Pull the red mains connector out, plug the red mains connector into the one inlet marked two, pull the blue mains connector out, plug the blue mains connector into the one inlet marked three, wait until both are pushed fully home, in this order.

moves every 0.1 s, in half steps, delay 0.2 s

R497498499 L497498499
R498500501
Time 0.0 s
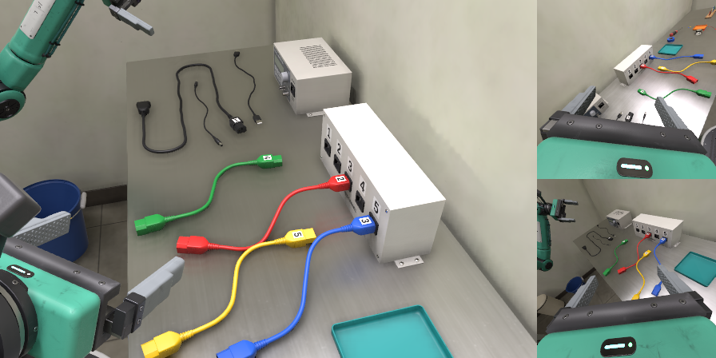C539 R463579323529544585592512463110e396626248 L452577474583535456444544430110e343624482

R501500502501500502500
R507502506502502505500
R515506513503502507500e517504510
R520508520504502509500e525508517
R525510526504504514500e531508521
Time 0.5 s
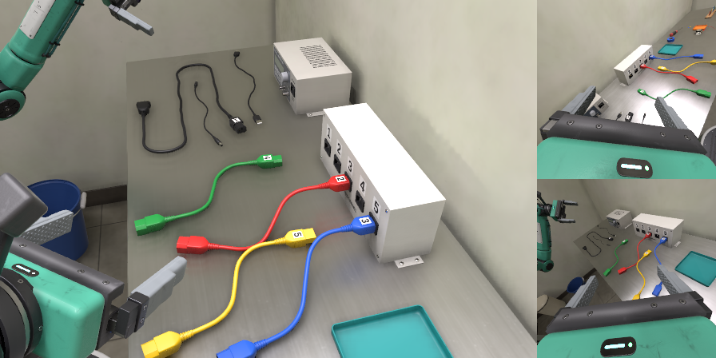C539 R464579323528544585592515462110e397626248 L452577474583535456444544430110e343624482

R530514533505506517500e536508521
R533518540504506520500e542508525
R537520549503506523500e550506528
R539522559502506525500e554504533
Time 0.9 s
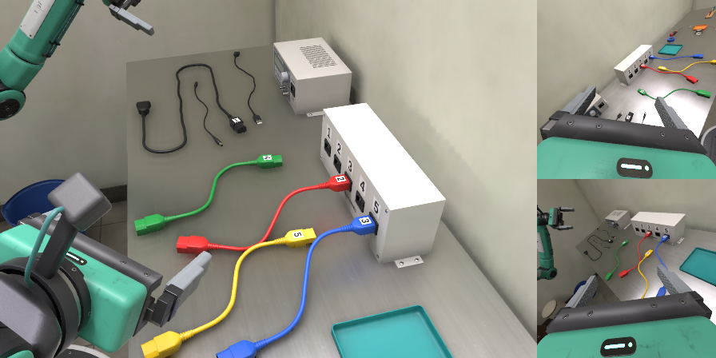C539 R470582329526544586589525461110e403628253 L452577474583535456444544430110e343624482

R541526567502506525500e557502536
R540528576499506527500e563500538
R537530584496508526500e567496543
R536532591493508525500e570492545
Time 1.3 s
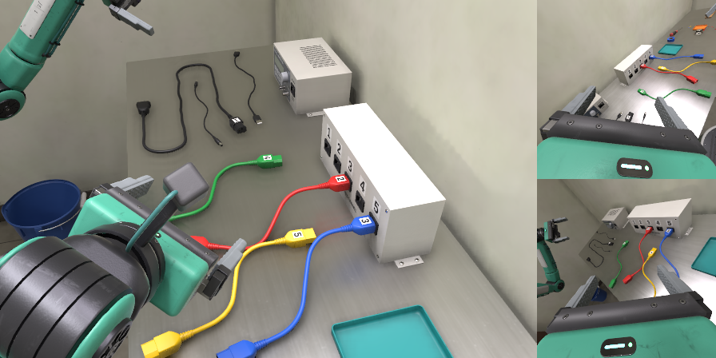C539 R478587341522546586581541458110e414629259 L452577474583535456444544430110e343624482

R532536597490510526500e573488546
R529538601486510524500e576482547
R526540602483512521500e576476547
R521542602481514517500e576472547
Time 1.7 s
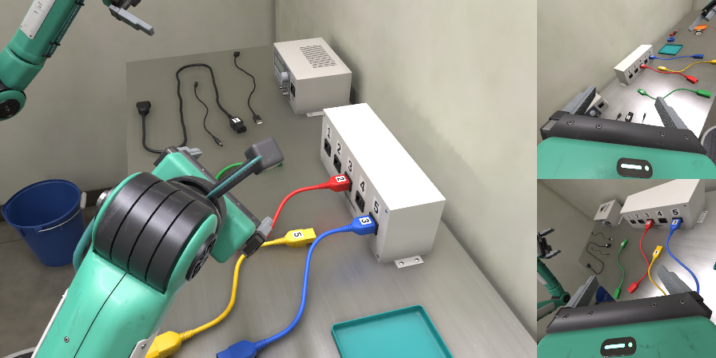C539 R485593358517552584571552453110e428627268 L452577474583535456444544430110e343624482

R518544599478516514500e574466548
R517546593475516509500e572462549
R517548584475518502500e571456547
R520548574475520498500e568454544
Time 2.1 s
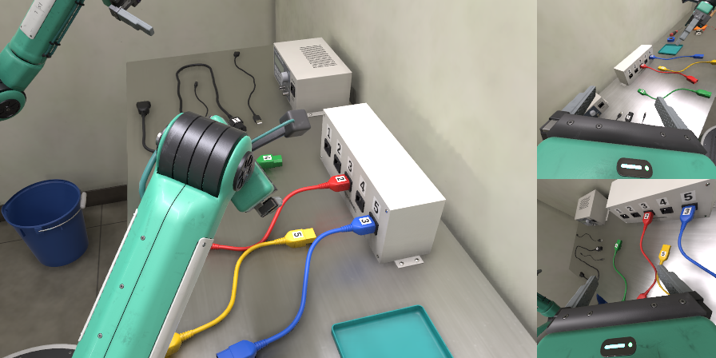C539 R491604382515567573557555438110e444622279 L452577474583535456444544430110e343624482

R521546563475522493500e562450542
R525544552475522489500e560446541
R531542541478522486500e556444539
R536536532480522480500e550444535
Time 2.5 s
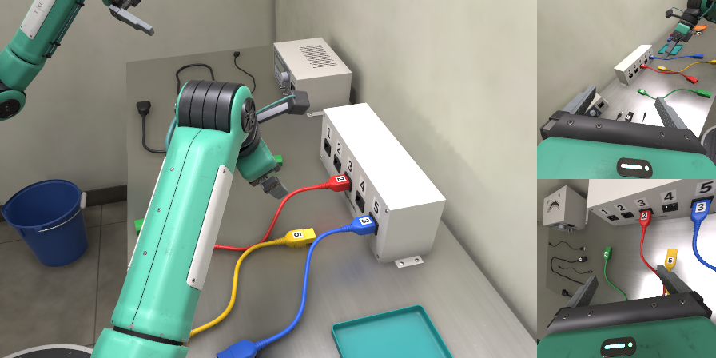C539 R495615399524579557547542422110e458612288 L452577475583535456444544430110e343624482

R540530522481520478500e545444533
R542524512483520477500e542444530
R545518504487518475500e536446528
R548512499489516474500e530450524
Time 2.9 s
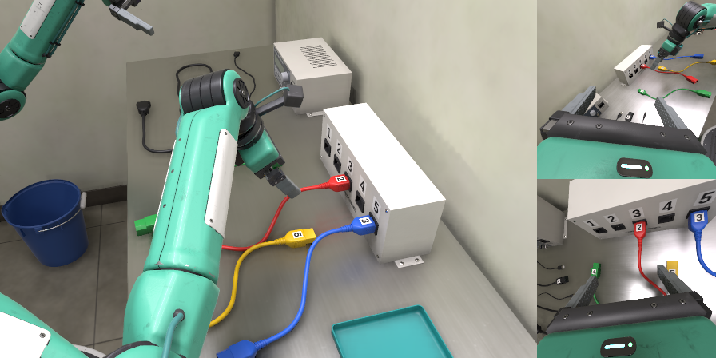C539 R501623406540582542539526412110e469600296 L452577475583535456444544430110e343624482

R546506495491514475500e527452521
R543500494492512477500e524456520
R540498491493512479500e519462518
R535496491494510481500e515468515
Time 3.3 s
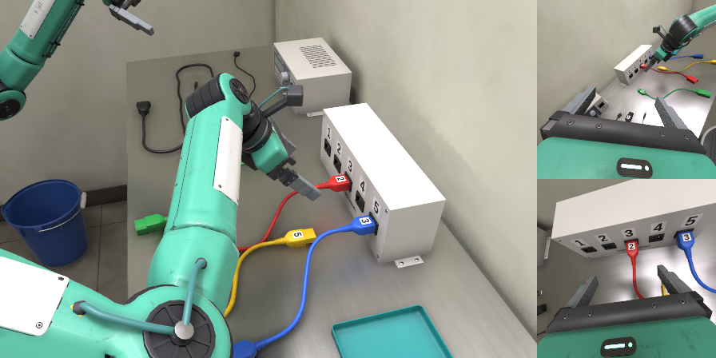C539 R512627408560576526530509405110e475590300 L452577475583535456444544430110e343624482

R529494492497506484500e511474510
R521494493499504487500e508480508
R512494493499502492500e505486507
R507496495
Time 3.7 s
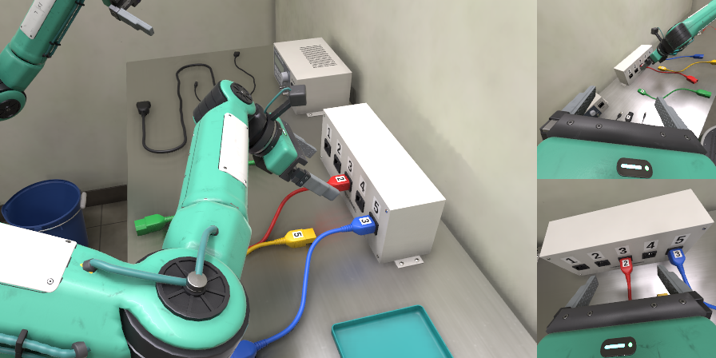C539 R520627406571567519524502403110e479583303 L452577475583535456444544430110e343624482

hold
hold
hold
hold
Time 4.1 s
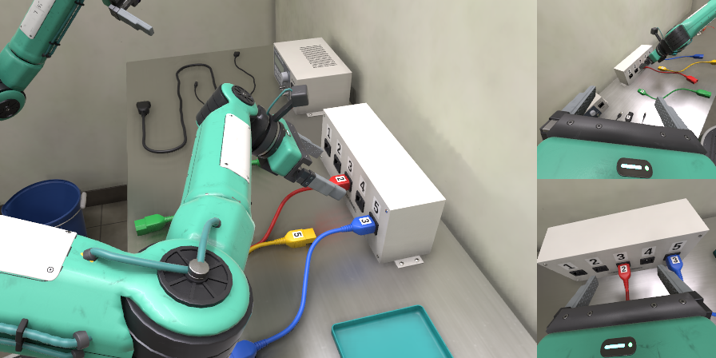C539 R522627406574565518524500403110e479581304 L452577475583535456444544430110e343624482

hold
R497496497
hold
R498496496
R498498496
hold
R499500498500502500460
R503508501500500500460
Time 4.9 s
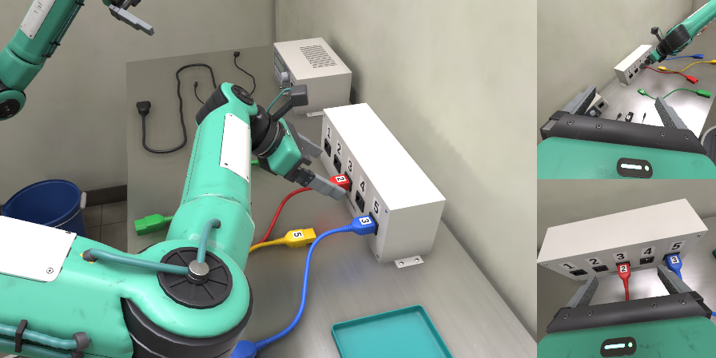C539 R522627406574565518524500403110e479581303 L452577475583535456444544430110e343624482

R505518507500498500460e503494512
R513528510499498498470e507482516
R523532512501498497500e504490520
R525528507
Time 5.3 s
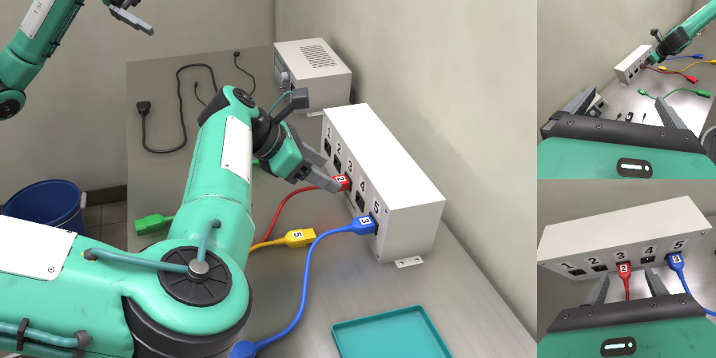C539 R523629406574565518524500403058e479581304 L452577475583535456444544430110e343624482

R519522503
R512510501
hold
hold
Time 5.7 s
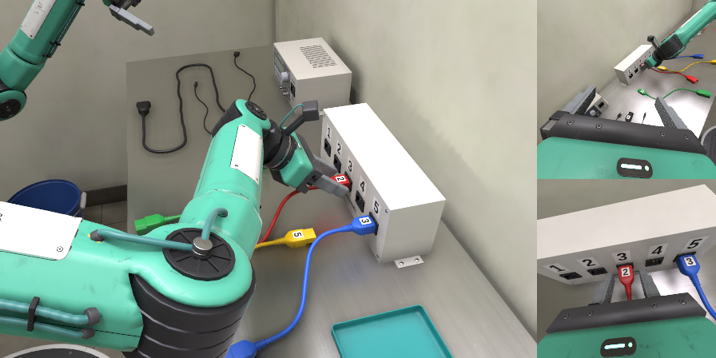C539 R527635408574564519524500403046e480580307 L452577475583535456444544430110e343624482

hold
R498498496500500500487
hold
hold
hold
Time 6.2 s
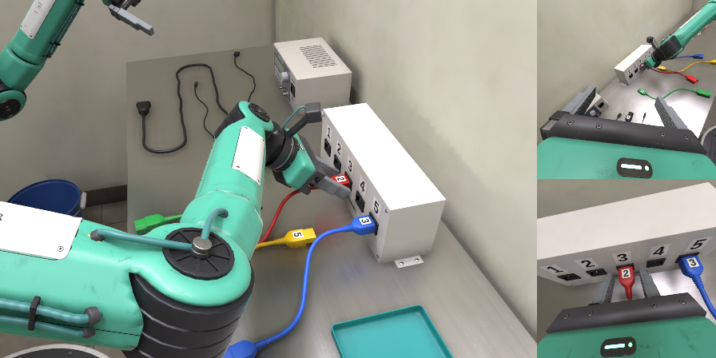C539 R528636409574564519525500403043e480580308 L452577475583535456444544430110e343624482

R499496498500500500467
hold
hold
hold
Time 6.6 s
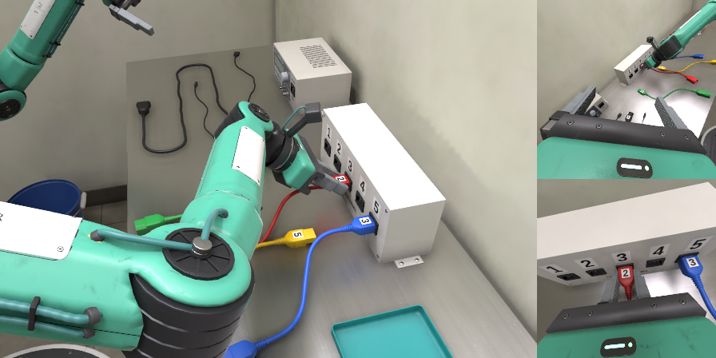C539 R528636409574564519525500403025e480580308 L452577475583535456444544430110e343624482

R497498497
R488498497
R477498493
R465498491
R452498491
R439496501e499500507
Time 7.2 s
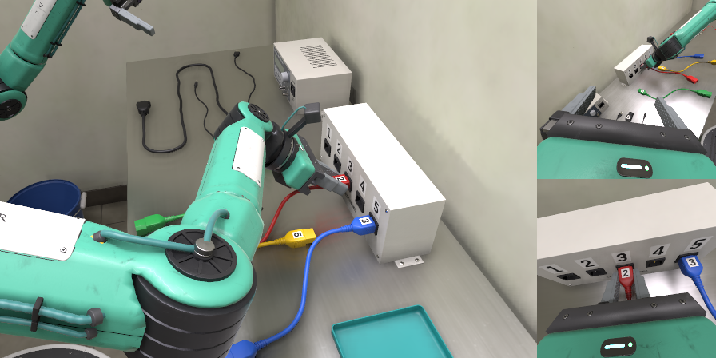C539 R528636409575564519525500403025e480580307 L452578475583535456444544430110e343624482

R444496521e505484531
R469496549e510464557
R487500560e507464571
R502498549e501478556
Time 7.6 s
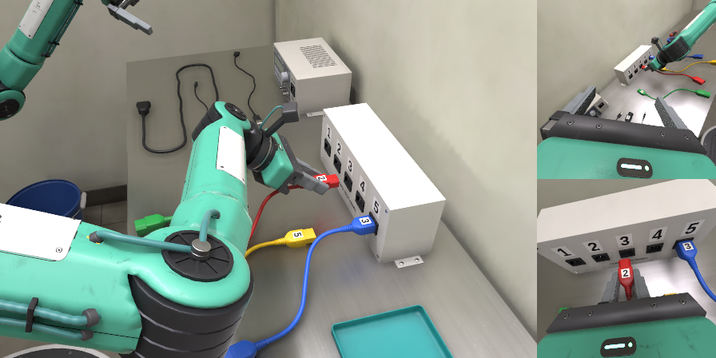C539 R518635409574564519525500403025e480579308 L451577474583535456444544430110e343624482

R508498529e497492534
R509496511
R507496501
hold
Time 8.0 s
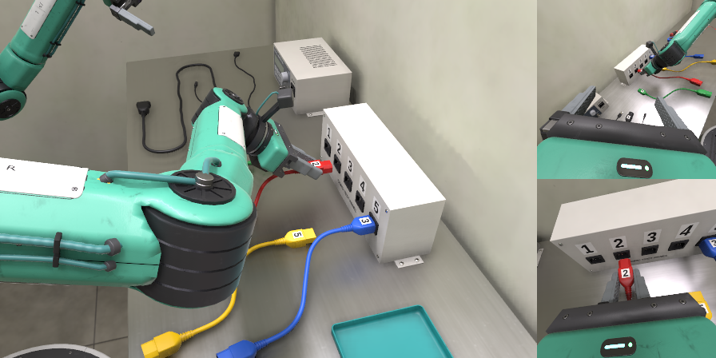C539 R518636420574565518525499403025e480574320 L452578475583535456444544430110e343624482

hold
hold
hold
R502500499
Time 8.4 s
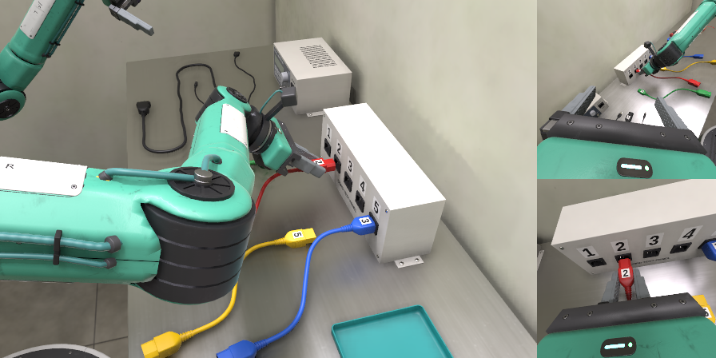C539 R519636420574565519525500403025e480574320 L452577475583535456444544430110e343624482

R504502500
R509502500
R512500501
R516498502
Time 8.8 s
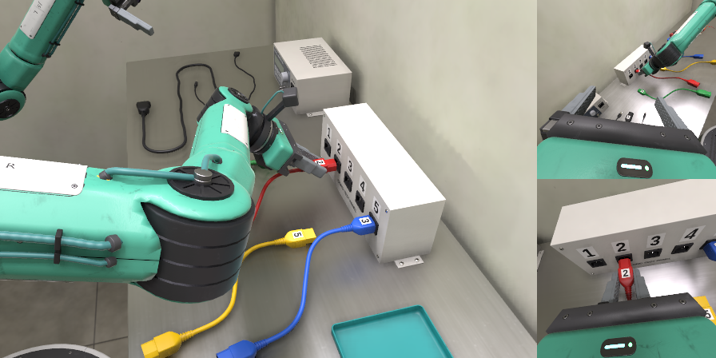C539 R520636421574565519525500403025e480574321 L452577475583535456444544430110e343624482

R519496503
R524498505
R527498506
R526498504
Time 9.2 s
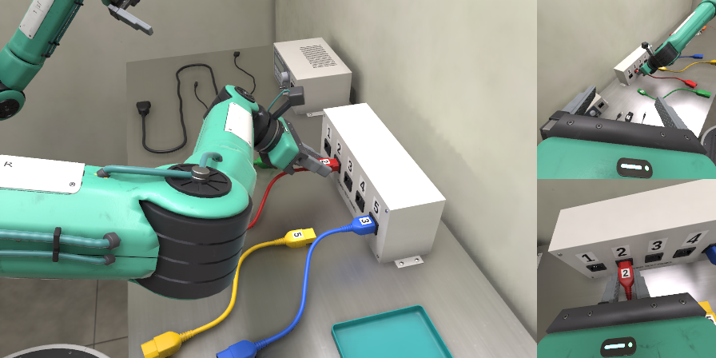C539 R522636421574565518524499403025e480574322 L451577474583535456444544430110e343624482

R527498506
R528500505
R529500507
hold
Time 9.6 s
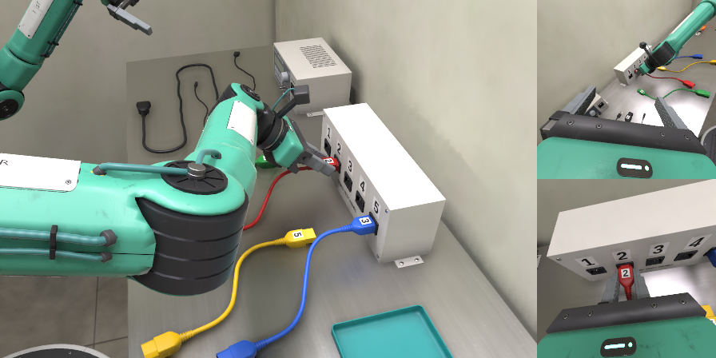C539 R524636422573566518524499403025e480574323 L451577474583535456444544430110e343624482

R524498505
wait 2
R514498502
R504498500502500499500
R497498499
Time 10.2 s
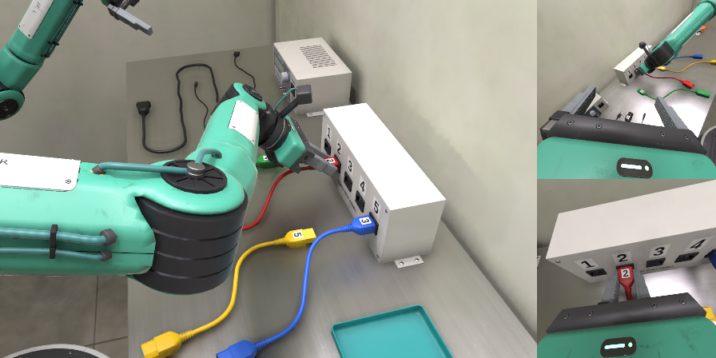C539 R525636422573566518524499403025e480574323 L451577474583535456444544430110e343624482

R492498497
hold
hold
hold
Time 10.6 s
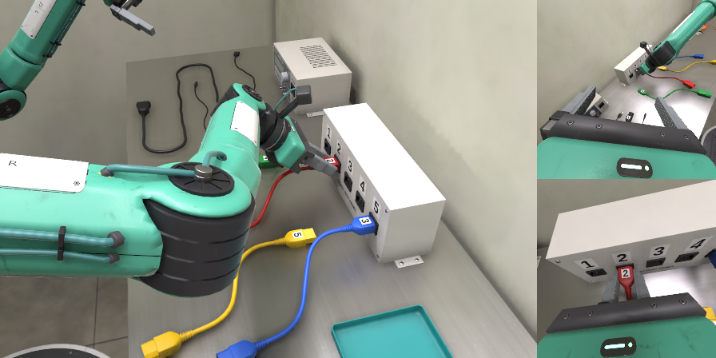C539 R525636422573565518524500403025e480574322 L452578475583535456444544430110e343624482

R495498498500500500515
R495498498500500500509
hold
R498498496
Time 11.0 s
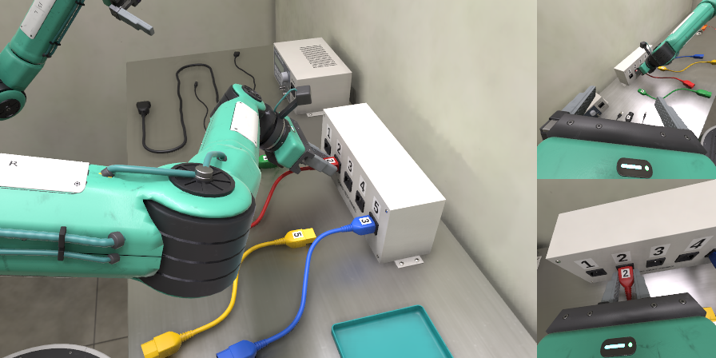C539 R524636422574565518524500403033e480574322 L452577475583535456444544430110e343624482

R498496496500500500512
R487488495
R474476490
R459462481e509482481
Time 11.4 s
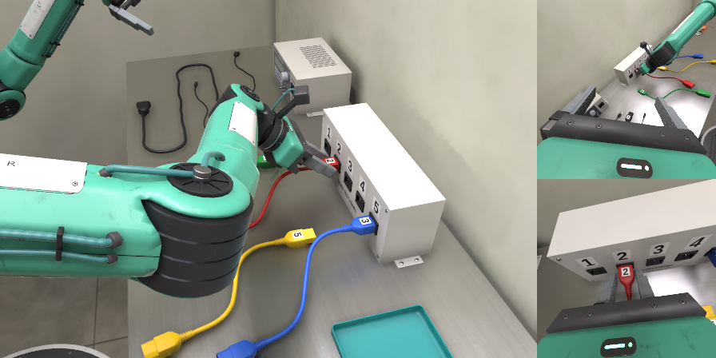C539 R524636422574565518524500403040e480574322 L452577475583535456444544430110e343624482

R455454467e511476467
R472462440501498502500e513478440
R496478412e510484415
R517492394e506486405
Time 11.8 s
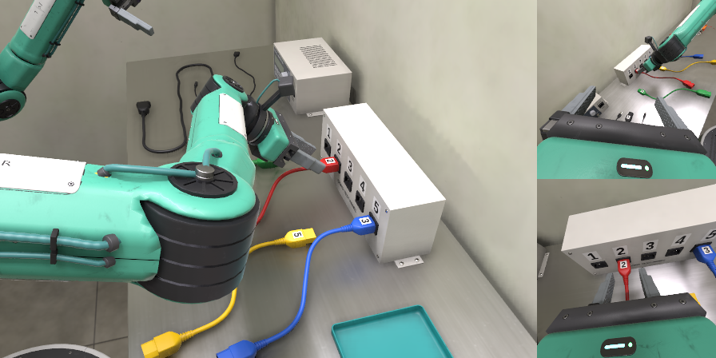C539 R518630419574565518524500403046e482571318 L452577475583535456444544430110e343624482

R527498392
R529500393
R529504398
R537514416e489492431
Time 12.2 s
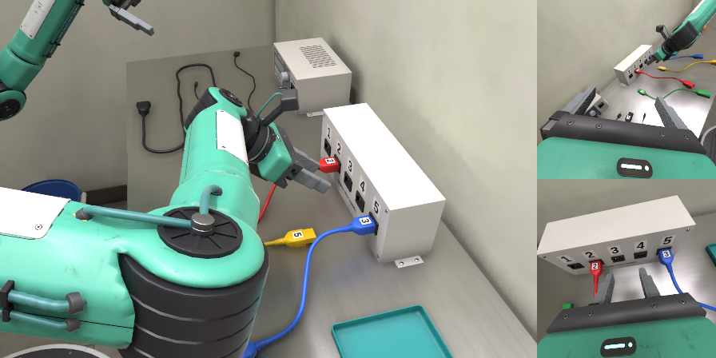C539 R518626401573566519525500403046e483568298 L452577474583535456444544430110e343624482

R547526442
R549532472
R543534494500498500500
R533528505
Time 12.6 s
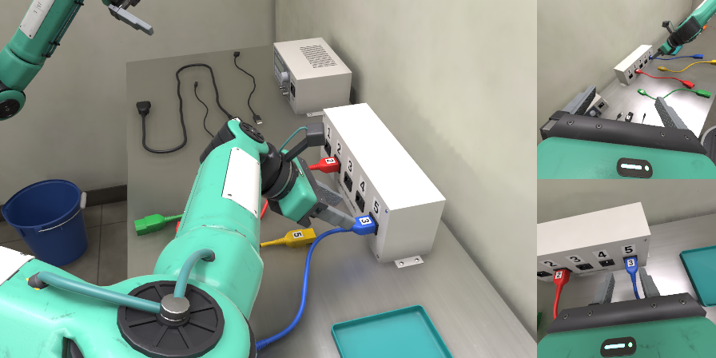C539 R527629382573566519525500403046e481567282 L452577474583535456444544430110e343624482

R524522505
R512510503
hold
hold
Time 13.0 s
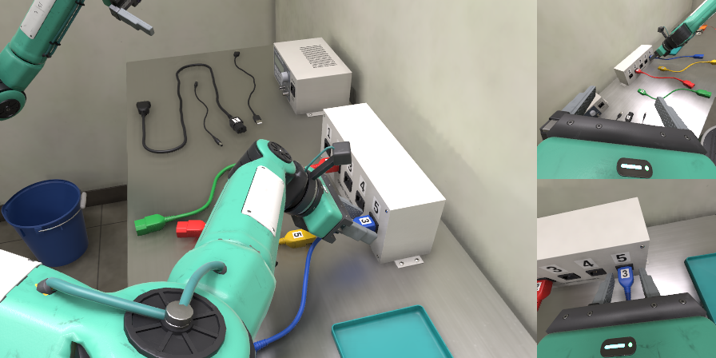C539 R535636382573566520526500403046e481569284 L452577475583535456444544430110e343624482

hold
R493496499
R489494500
R491494500
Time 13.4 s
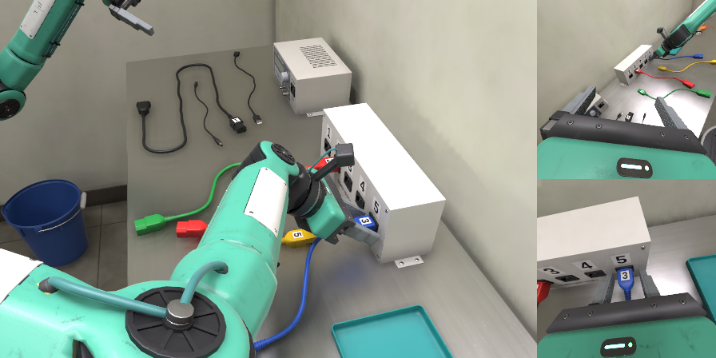C539 R535637382573566520526500403046e481570284 L452577474583535456444544430110e343624482

hold
hold
hold
R499498498500500500487
hold
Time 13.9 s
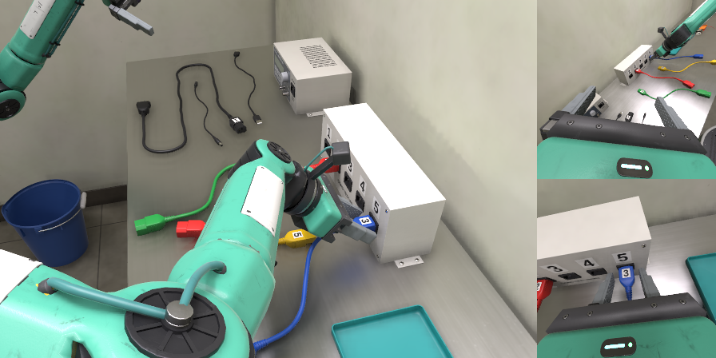C539 R534636382573566520526500403046e481570284 L452577474583535456444544430110e343624482

hold
hold
R499498498500500500467
hold
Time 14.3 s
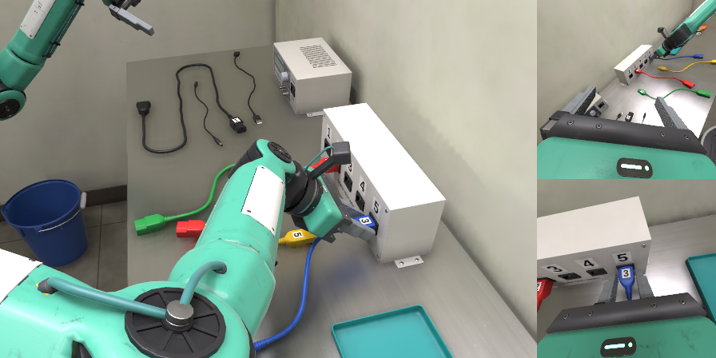C539 R534636382573566520526500403033e481570284 L452577475583535456444544430110e343624482

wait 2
R493498499
R485498496
R473498494
R461498491e499498494
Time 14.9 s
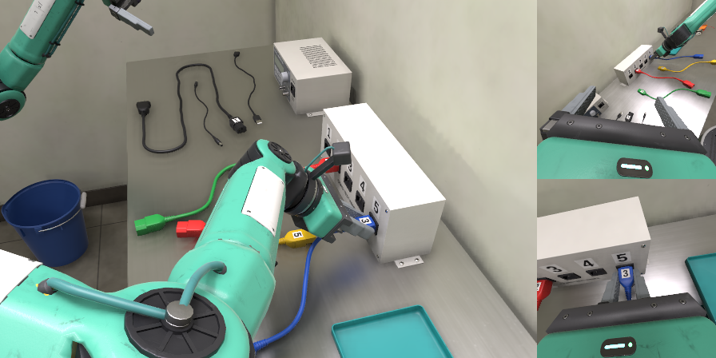C539 R534636382573566520526500403025e481570284 L452577474583535456444544430110e343624482

R446498497
R437498510
R446498541
R469500568
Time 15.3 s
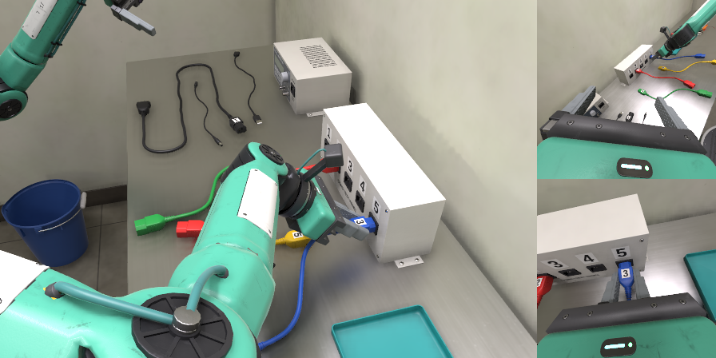C539 R530636381573565519525500403025e481569283 L452578475583535456444544430110e343624482

R479502586e509512586
R477500591e507510589
R481496576e503508577
R494496555
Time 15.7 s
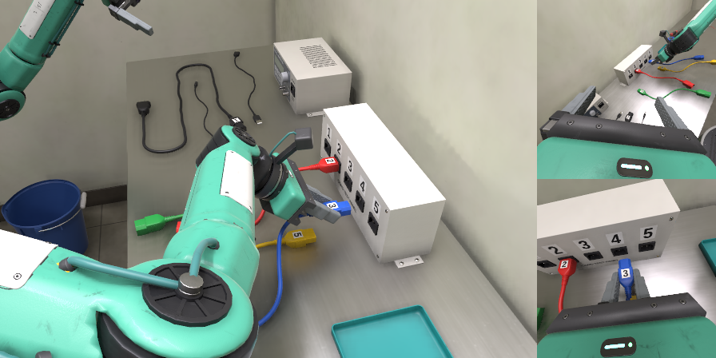C539 R522636393572566520526500403025e482572294 L452577474583535456444544430110e343624482

R507494532
R513496514
R510498502
hold
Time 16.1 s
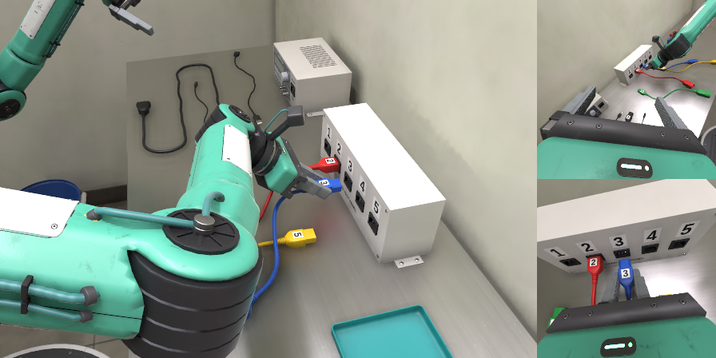C539 R520636406573566519526500403025e482573306 L452577475583535456444544430110e343624482

hold
hold
R501498497
R505500498
R511498500
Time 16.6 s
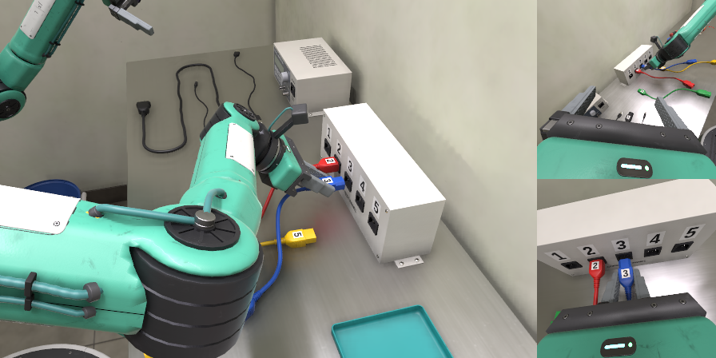C539 R522636407573566520526500403025e482573307 L452577475583535456444544430110e343624482

R516498502
R519498503
R517498503
R521498504
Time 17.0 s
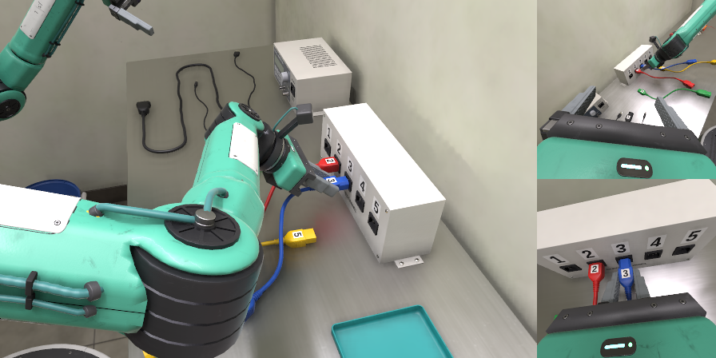C539 R523636407572566520526500403025e482573307 L452577475583535456444544430110e343624482

R527498506
R527498506
R527498506
R528498505
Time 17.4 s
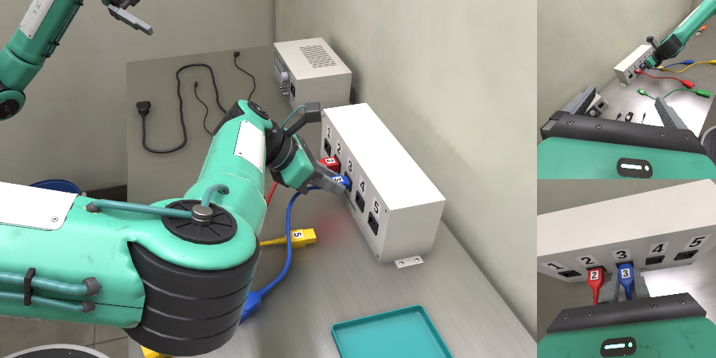C539 R526636408572567519526500403025e482573309 L451577474583535456444544430110e343624482

R530498504
R526498504
hold
R516498502
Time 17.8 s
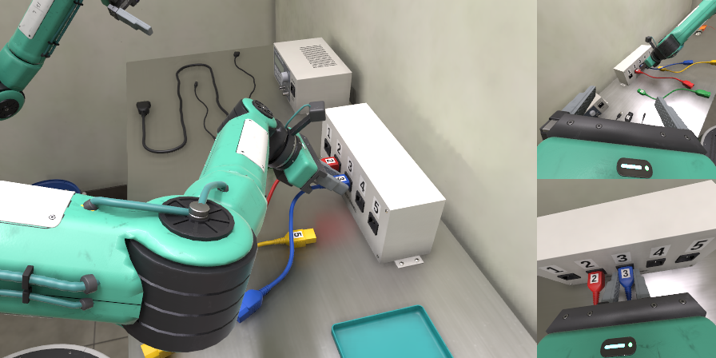C539 R528636409572567519525500403025e482573309 L451577474583535456444544430110e343624482

R509498500
R499498498
R494498496e502496499
R492498497
hold
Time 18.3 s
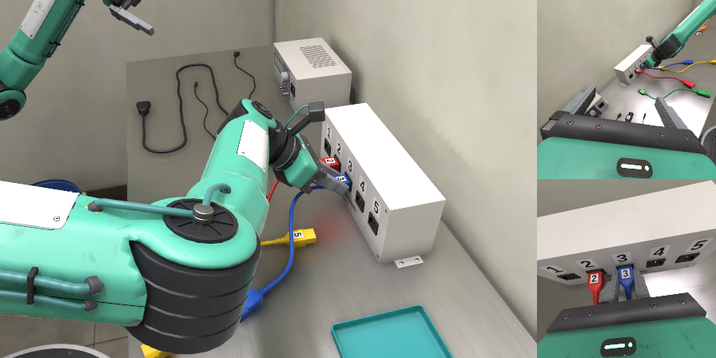C539 R528636409572566519526500403025e482573309 L452577475583535456444544430110e343624482

hold
hold
R495496498
R497498499500500500514
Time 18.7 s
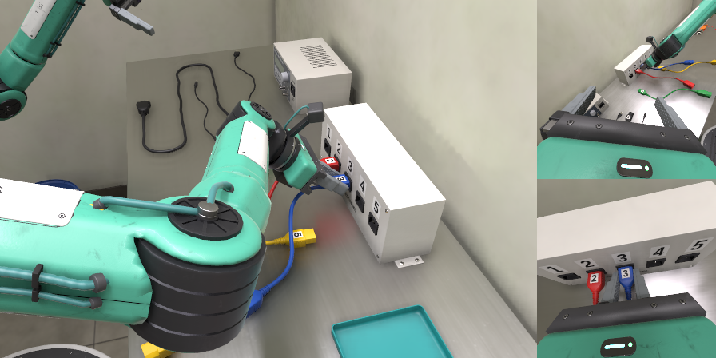C539 R528636409573566519526500403025e482573309 L452577475583535456444544430110e343624482

R497498499500500500509
hold
hold
R498496496500500500512
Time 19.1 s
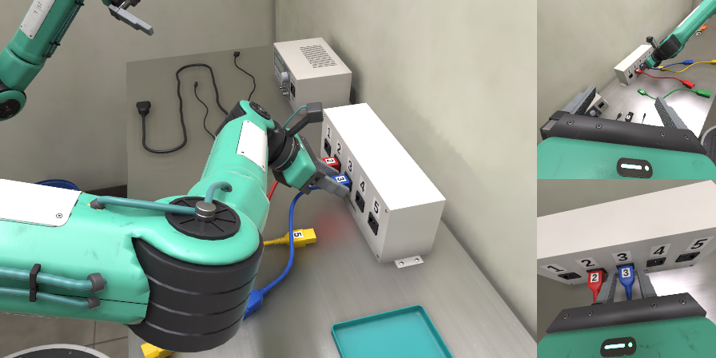C539 R527636409573566519526500403034e482573309 L451577475583535456444544430110e343624482

R487486495
R474474492
R455458487
R443444484500500500540
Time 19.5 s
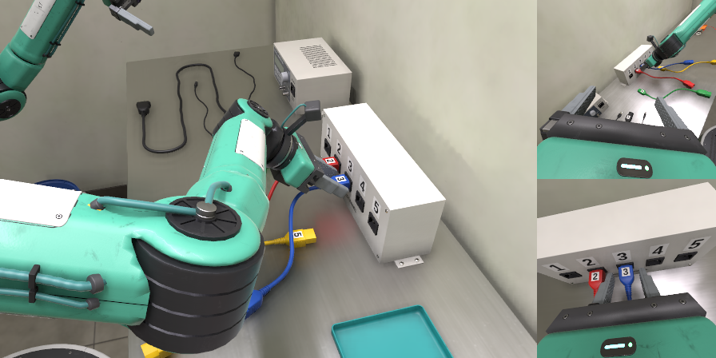C539 R527635408573566519526500403046e482572308 L452577475583535456444544430110e343624482

R435430483500500500540
R435422483500500500540e508464483
R440420483500500500524e508462488
R447426484e507466490
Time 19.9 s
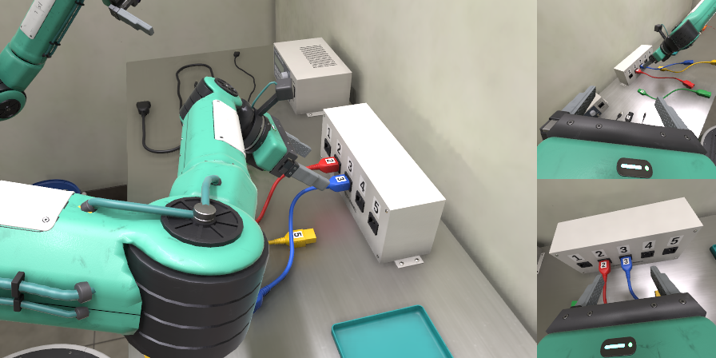C539 R516624406573566520526500403086e483569304 L452577475583535456444544430110e343624482

R460442489
R474460492
R487480495
hold
